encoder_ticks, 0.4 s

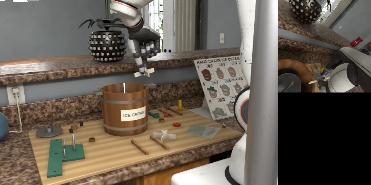R joints -18 5 103 -70 71 62, 635 23 267, 6 -17 -98, 71 -69 16, 4, tips 22 49 177, 22 86 178, 9 64 89, -15 61 80, -31 60 73. Torso joints 572. Base. Camera -346 516 430, 88 -42 -24, -44 -90 -3
1848,2106,3224,1256,2861,2753,4,22,49,177,22,86,178,9,64,89,-15,61,80,-31,60,73,572,0,0,2048

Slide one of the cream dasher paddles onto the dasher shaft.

1834,2158,3134,1417,2822,2654,0,22,61,173,24,74,174,9,64,89,-15,61,80,-30,59,73,572,0,0,2048
